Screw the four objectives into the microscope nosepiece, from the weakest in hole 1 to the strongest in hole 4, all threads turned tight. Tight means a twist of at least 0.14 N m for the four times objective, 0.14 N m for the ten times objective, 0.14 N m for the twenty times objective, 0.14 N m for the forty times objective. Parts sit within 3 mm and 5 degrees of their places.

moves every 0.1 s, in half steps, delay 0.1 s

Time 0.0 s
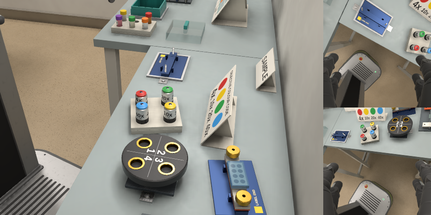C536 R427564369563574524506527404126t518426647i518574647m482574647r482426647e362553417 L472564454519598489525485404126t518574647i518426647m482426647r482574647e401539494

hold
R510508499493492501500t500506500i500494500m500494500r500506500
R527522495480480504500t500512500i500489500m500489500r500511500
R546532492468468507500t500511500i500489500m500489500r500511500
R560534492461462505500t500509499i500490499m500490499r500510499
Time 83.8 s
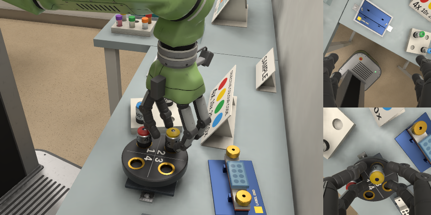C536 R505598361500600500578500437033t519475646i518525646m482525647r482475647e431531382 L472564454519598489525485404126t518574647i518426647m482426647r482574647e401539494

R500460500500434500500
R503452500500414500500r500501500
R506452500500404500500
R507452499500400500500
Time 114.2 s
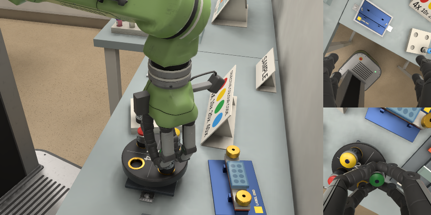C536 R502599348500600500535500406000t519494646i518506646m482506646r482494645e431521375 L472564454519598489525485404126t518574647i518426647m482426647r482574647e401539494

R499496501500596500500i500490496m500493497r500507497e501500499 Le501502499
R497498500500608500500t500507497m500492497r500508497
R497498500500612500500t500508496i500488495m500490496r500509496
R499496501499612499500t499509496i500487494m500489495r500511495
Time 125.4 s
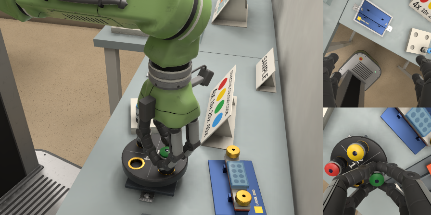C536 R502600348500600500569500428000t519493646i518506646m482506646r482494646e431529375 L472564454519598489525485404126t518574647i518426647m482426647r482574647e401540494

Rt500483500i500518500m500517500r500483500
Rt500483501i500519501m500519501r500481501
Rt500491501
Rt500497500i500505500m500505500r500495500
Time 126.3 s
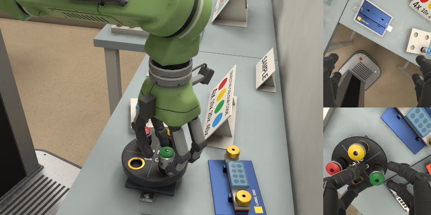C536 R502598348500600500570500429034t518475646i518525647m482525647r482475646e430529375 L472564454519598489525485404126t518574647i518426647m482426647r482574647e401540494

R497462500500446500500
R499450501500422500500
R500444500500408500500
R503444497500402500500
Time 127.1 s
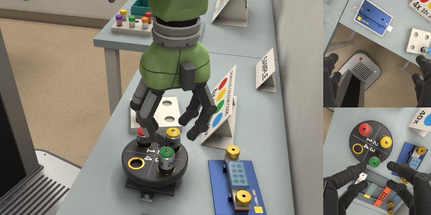C536 R505587347500600500588500548034t518475646i518525647m482525647r482475646e433524374 L472564454519598489525485404126t518574647i518426647m482426647r482574647e401540494

R506554495500406500500
R503548497499434499500
R500540500499464499500
R499522501499486499500
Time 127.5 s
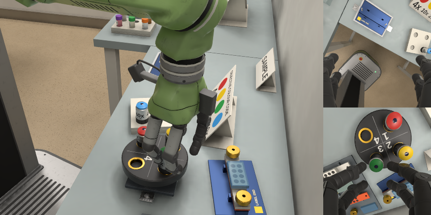C536 R506598346500600500553500585034t518475646i518525647m482525647r482475646e435521373 L472564454519598489525485404126t518574647i518426647m482426647r482574647e401540494

hold
hold
hold
Rt500504500i500495500m500495500r500504500
hold
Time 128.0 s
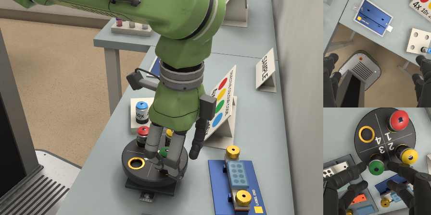C536 R506599346500600500552500585033t518475646i518524647m482524647r482475646e435522373 L472564454519598489525485404126t518574647i518426647m482426647r482574647e401540494

Rt500504500i500495500m500495500r500504500
Rt500504500i500495500m500495500r500504500
Rt500499500i500495500m500495500r500504500
Rt500499500i500500499m500495500r500504500
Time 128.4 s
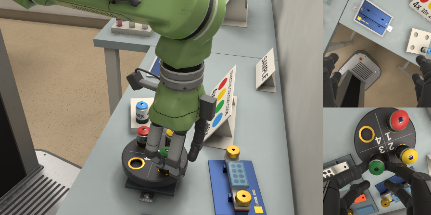C536 R506599346500600500552500585024t518479647i518520647m482518647r482480646e435522373 L472564454519598489525485404126t518574647i518426647m482426647r482574647e401540494

Ri500501499m500495500r500504500
Rm500495500r500504500
Rm500495500r500504500
Rm500495500r500504500
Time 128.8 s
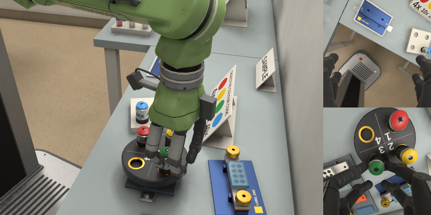C536 R506599346500600500552500585027t518478647i518521646m482512647r482485646e435522373 L472564454519598489525485404126t518574647i518426647m482426647r482574647e401540494

Rm500495500r500504500
Rm500495500r500504500
Rm500495500r500505500
Rr500505500
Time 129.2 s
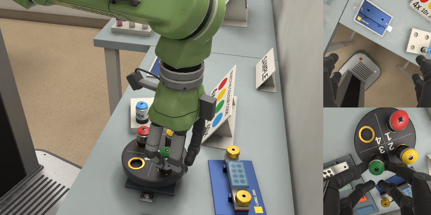C536 R506599346500600500552500585027t518478647i518521646m482506647r482489646e435522373 L472564454519598489525485404126t518574647i518426647m482426647r482574647e401540494

Rr500505500
Rt500501500i500499500m500497499r500502499
Rt500514495i500481493m500480489r500519490
Rt500502500i500499500m500498499r500504499
Rt500507498i500490497m500488494r500512495
R496498501t500519492i500473487m500471482r500528483
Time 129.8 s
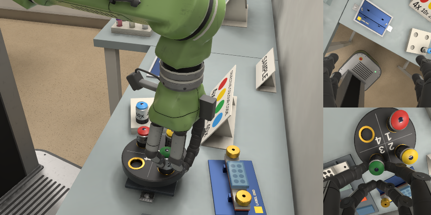C536 R506599346500600500552500585023t518480646i518519646m482505647r482493647e435522373 L472564454519598489525485404126t518574647i518426647m482426647r482574647e401540494

Rt500531484i500458474m500458466r500541468
Rt500532482i500456472m500457463r500543465
R496498498500512500500m500457463
R493496498500534500500
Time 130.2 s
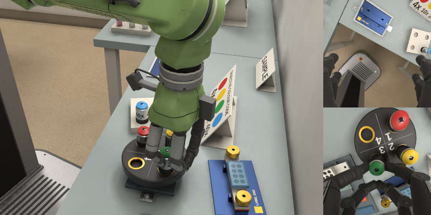C536 R506599346500600500555500583020t518482645i518518645m482503646r482494646e435522373 L472564454519598489525485404126t518574647i518426647m482426647r482574647e401540494

R490496495500560500500
R486496493500582500500
R483496493500596500500
R483496496500600500500
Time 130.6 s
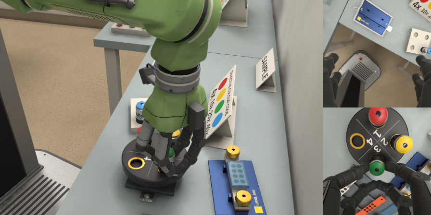C536 R504599344500600500591500541020t518482645i518518645m482503646r482494646e433525373 L472564454519598490525485404126t518574647i518426647m482426647r482574647e401540494

R482496500500600500500
R480496502501600499500
R483496505501594499500
R486496505500578500500
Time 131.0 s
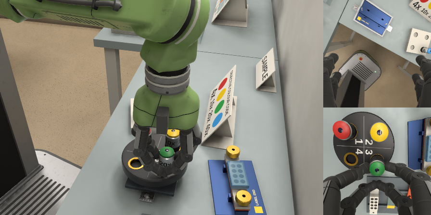C536 R501599344501600500595500469020t517482645i518518645m482503646r482494646e429529374 L472564454519598490525485404126t518574647i518426647m482426647r482574647e401539494

R488496505500562500500
R491496505500552500500
R493496504500536500500
R494496502500518500500
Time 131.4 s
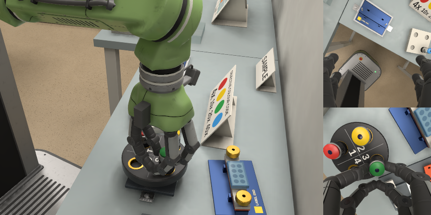C536 R499599345500600500577500437020t516483645i518518646m482503646r482494646e428531374 L472564454519598489525485404126t518574647i518426647m482426647r482574647e401540494

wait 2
Rt502530484i499456471
R496496498t501516493i499475489m500475485r500525486
Rt499500500i500499500m500499500r500501500
Rt500499500i500501500m500501500r500499500
